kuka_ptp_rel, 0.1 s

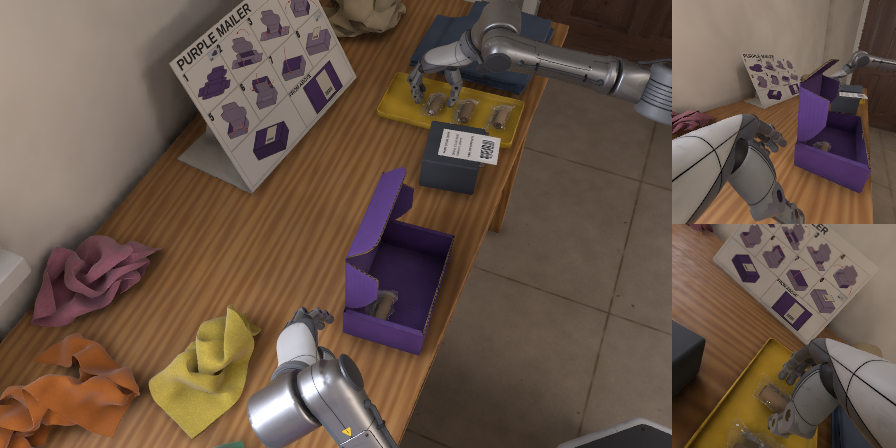R joints 46 56 -30 77 58 -65 14, 774 -473 812, 0 0 -100, 100 10 0, 51, tips 13 17 134, 24 84 136, 7 84 135, -11 85 131. L joints 40 35 -5 92 84 -87 5, 676 205 863, -29 -51 -81, -78 62 -11, 89, tips 10 2 134, 25 -103 135, 6 -104 135, -12 -104 131. Torso joints 585. Base. Camera 427 697 1832, 29 -57 -77, -90 -44 -1

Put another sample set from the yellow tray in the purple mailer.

R: PTP_REL {A1 -0.31, A2 -0.12, A3 0.00, A4 -0.14, A5 -0.11, A6 0.36, A7 -0.13}
R: GRIP(50.4)
L: GRIP(89.1)
